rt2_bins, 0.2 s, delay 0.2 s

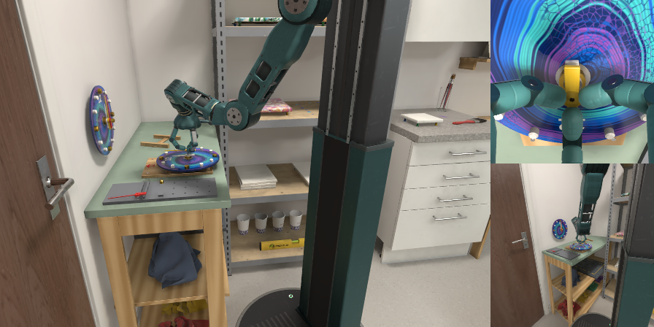R 278 -428 926, 9 -3 -100, 75 66 5, 12, tips 0 -15 137, 13 8 137, -11 6 136. Base. Camera 582 684 1330, -41 -83 -38, -89 45 0

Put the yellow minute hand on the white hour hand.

0 128 128 127 128 128 128 255 128 128 128 128 128 128 128 128 128 128 128 128
